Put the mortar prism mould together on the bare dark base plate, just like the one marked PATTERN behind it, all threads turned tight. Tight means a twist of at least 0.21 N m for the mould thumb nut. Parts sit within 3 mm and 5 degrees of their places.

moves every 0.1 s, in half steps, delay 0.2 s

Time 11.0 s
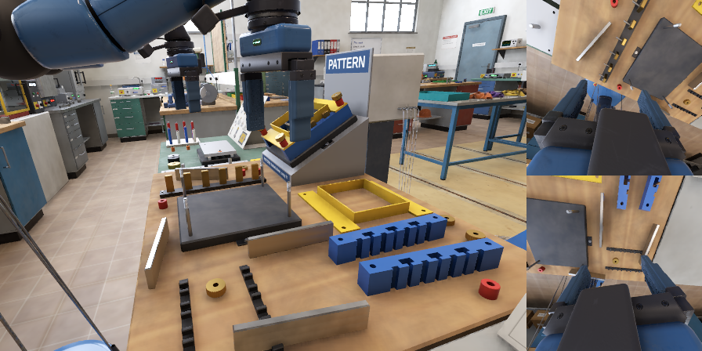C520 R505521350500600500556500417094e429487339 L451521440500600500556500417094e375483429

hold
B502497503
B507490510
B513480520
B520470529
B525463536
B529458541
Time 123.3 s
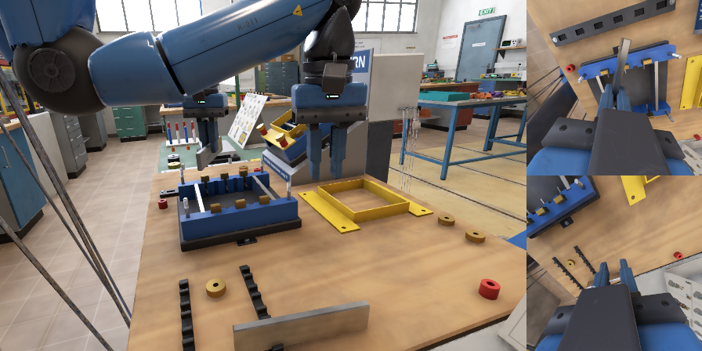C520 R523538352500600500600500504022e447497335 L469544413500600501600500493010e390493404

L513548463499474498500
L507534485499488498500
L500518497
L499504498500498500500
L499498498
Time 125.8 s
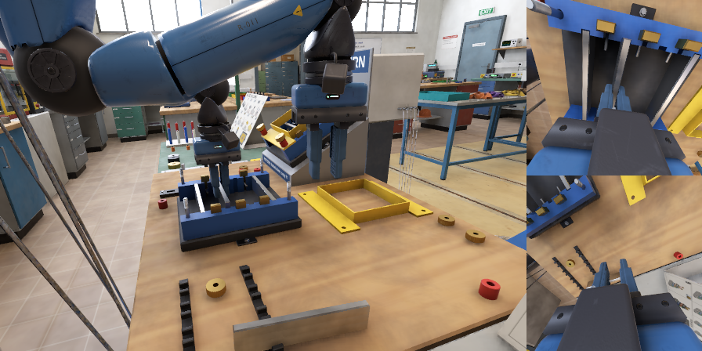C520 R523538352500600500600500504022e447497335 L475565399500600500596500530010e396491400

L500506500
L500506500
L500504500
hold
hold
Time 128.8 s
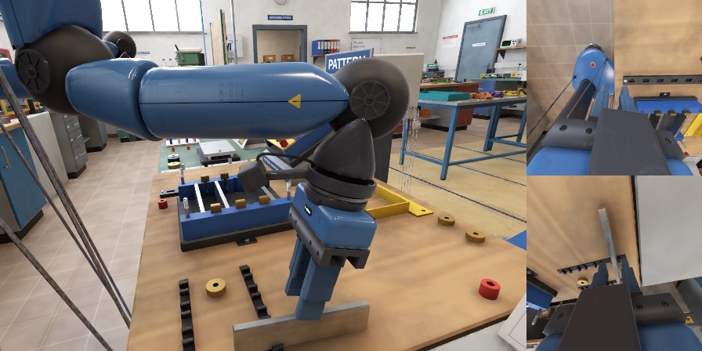C520 R509564315475597495522500402026e447497336 L411539445502600500600498510022e353496392

L414494566502504503500
L437498549
L460500530501502502500
L481500514
hold
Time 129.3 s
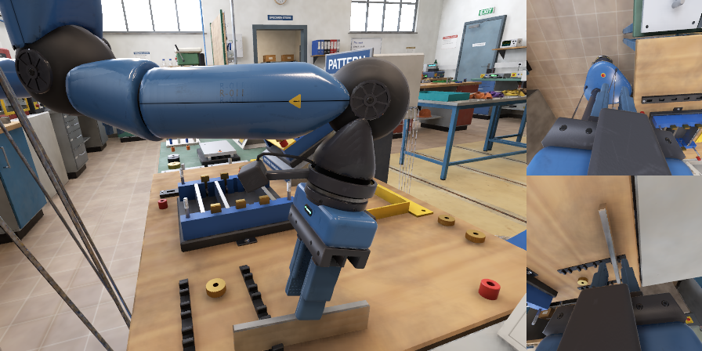C520 R509564315475597495522500402026e447497336 L388538463501600500600499505022e359496390

R500500500
hold
hold
R500508500499502498500
R500518500497504500500
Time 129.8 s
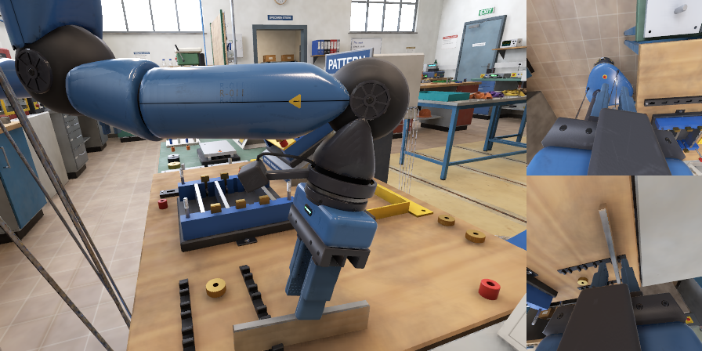C520 R509564315475597495522500402026e447497336 L385538464501600501600499504022e359497390

R500528500
R503534500
R503528500
R500518500
hold
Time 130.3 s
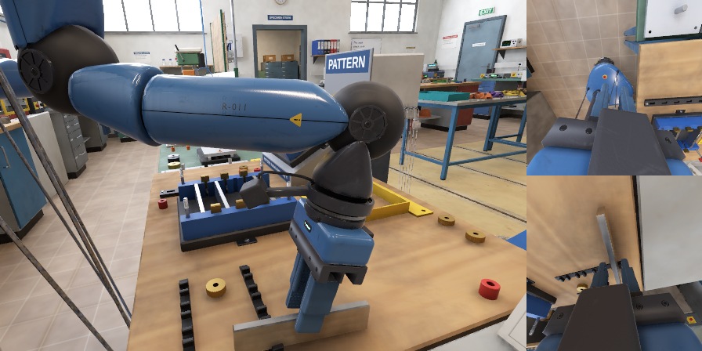C520 R509570315475596494520499402026e448497336 L385538464501600501600499504022e359497390

R500502500
R500500500
hold
R500500500500500500474
hold
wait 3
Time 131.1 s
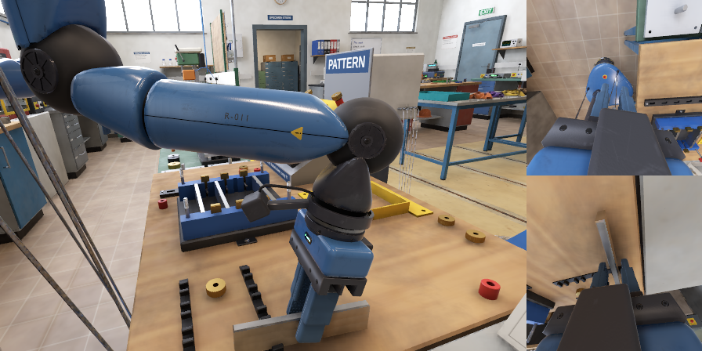C520 R509572315475597494520499402026e448497335 L385538464501600501600499504022e359497390

hold
R499496498
R499488498
R500472500
R502446503502494499500
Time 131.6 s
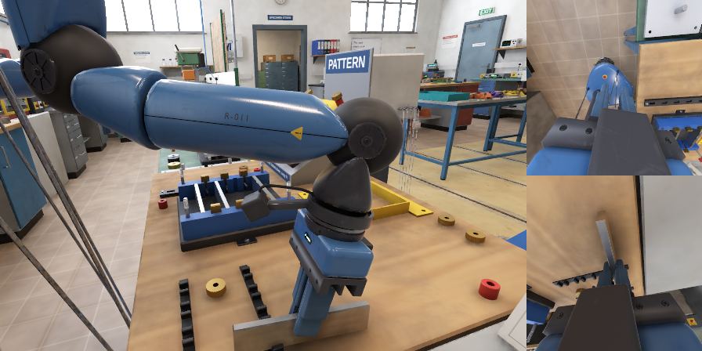C520 R509572315475597494520499402010e448497335 L385538464501600501600499504022e359497390

R503420508503486498500
R507402522503474498500
R512398543503464498500
R523424575504456495500
R530458605504448495500
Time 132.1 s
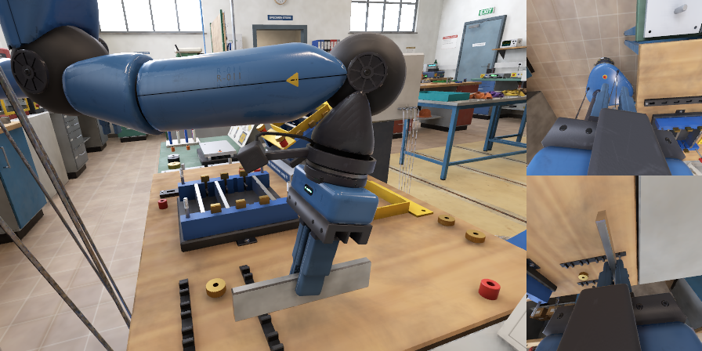C520 R510556317477597493531500405010e445497336 L385538464501600501600499504022e359497390

R522482618504442495500
R510494624504440495500
R491498626503438498500
R476498622502436499500
R462498617499436498500
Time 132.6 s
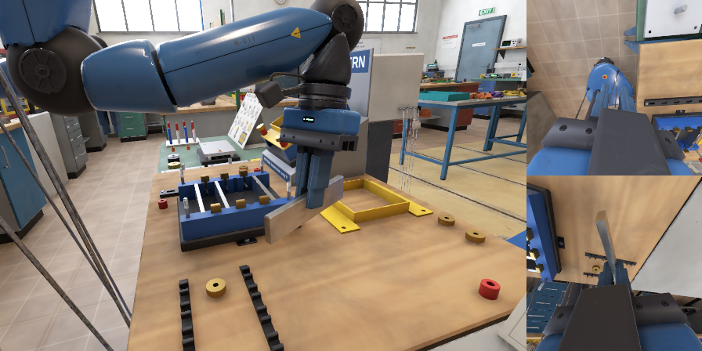C520 R515545341486598486569500428010e445497335 L385538464501600501600499504022e359497390

R454498616499436498500
R444498613497440500500
R439500610496444501500
R434504606494448502500
R433510601494452502500
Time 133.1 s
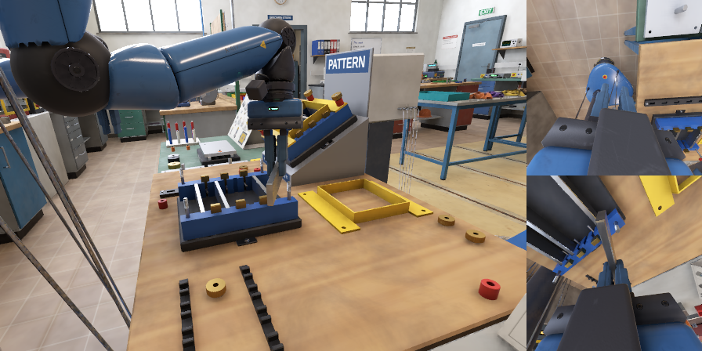C520 R504545377500598479599497486010e447497334 L385538464501600501600499504022e359497390

R443530582495462504500
R460548557497472502500
R478546531498484501500
R493532510
R498514501501498502500
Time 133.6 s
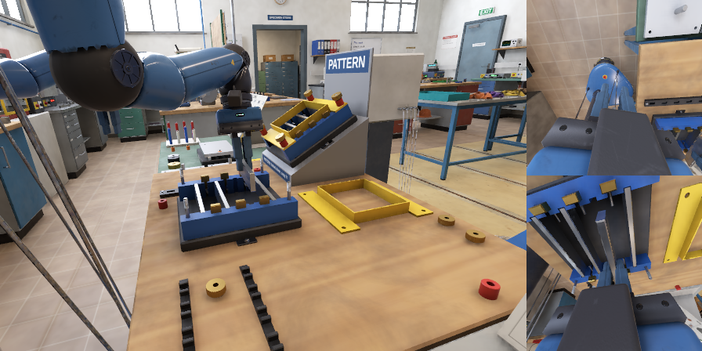C520 R488552401508596475596499526010e451497342 L385538465501600501600499504022e359497390

hold
R500498500
hold
hold
R497496500503500500500
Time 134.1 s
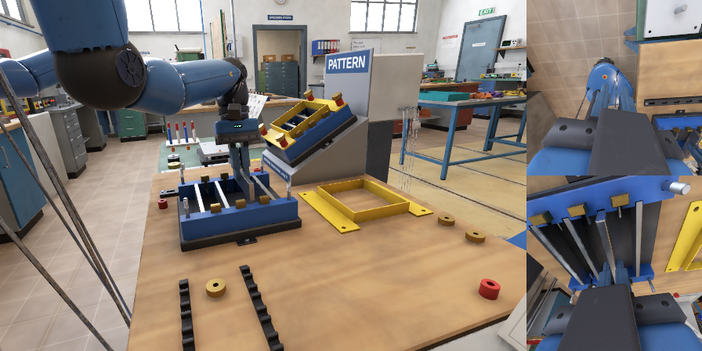C520 R487557402508597475596500529010e452497343 L385538464501600501600499504022e359497390

R497498500506500501500
R499502498
R499506498
R497508500
R500508500
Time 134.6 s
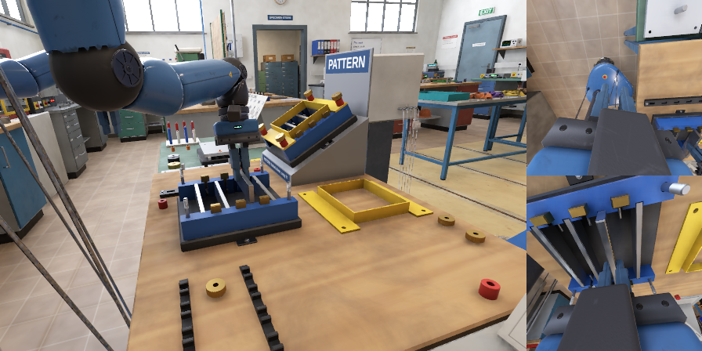C520 R487557402507597477596500529010e451497342 L385538465501600501600499504022e359497390

R500508500
R500508500
R498506501
R500506500
R500508500
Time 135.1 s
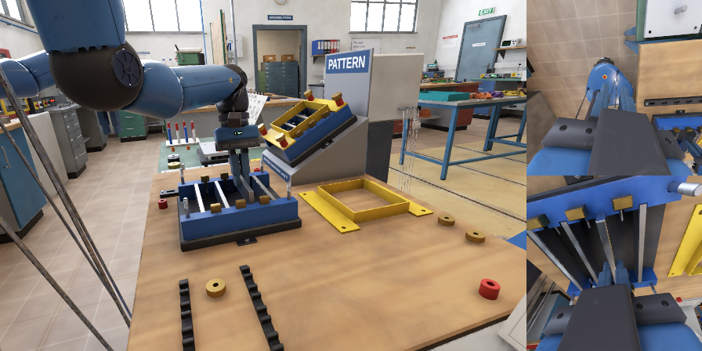C520 R487561402507597477596500529010e451497342 L385538465501600501600499504022e359497390

R500508500
R498506501
R498506501
R500508500
R500508500
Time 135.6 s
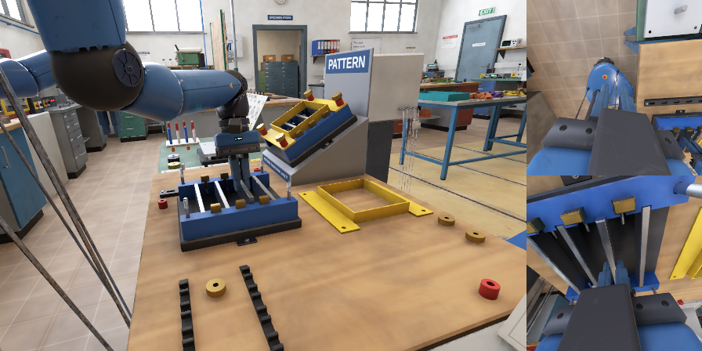C520 R487564402507597477596500529010e451497342 L385538465501600501600499504022e359497390

R500506500
R500506500
R500506500
R500506500
hold
